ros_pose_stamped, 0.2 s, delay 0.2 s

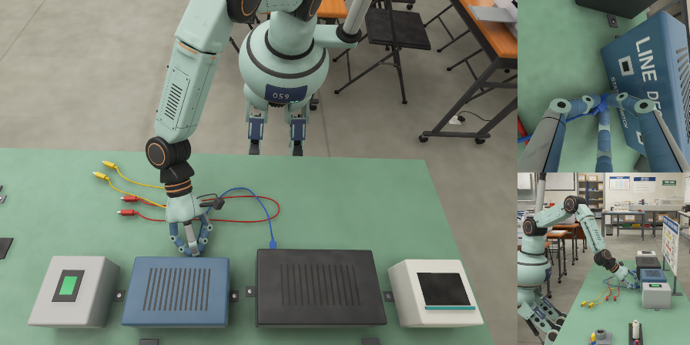R 602 -259 18, 69 22 -69, 59 -72 37, 12, tips 0 -14 145, 11 7 145, -13 9 145. Base. Camera 806 -148 713, -53 6 -85, 2 100 6
pose: {position: {x: 0.6020, y: -0.2594, z: 0.0178}, orientation: {x: 0.839, y: 0.374, z: 0.393, w: 0.046}}
gripper: {position: 0.0123}
thumb: {thumb_x: 0.0000, thumb_y: -0.0140, thumb_z: 0.1454}
index: {index_x: 0.0110, index_y: 0.0066, index_z: 0.1446}
middle: {middle_x: -0.0130, middle_y: 0.0086, middle_z: 0.1452}
base: {forward: 0.0000, left: 0.0000, turn_left: 0.000}

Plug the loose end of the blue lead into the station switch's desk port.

pose: {position: {x: 0.5752, y: -0.2644, z: 0.0470}, orientation: {x: 0.860, y: 0.264, z: 0.425, w: -0.098}}
gripper: {position: 0.0097}
index: {index_x: 0.0117, index_y: 0.0065, index_z: 0.1446}
middle: {middle_x: -0.0112, middle_y: 0.0054, middle_z: 0.1442}
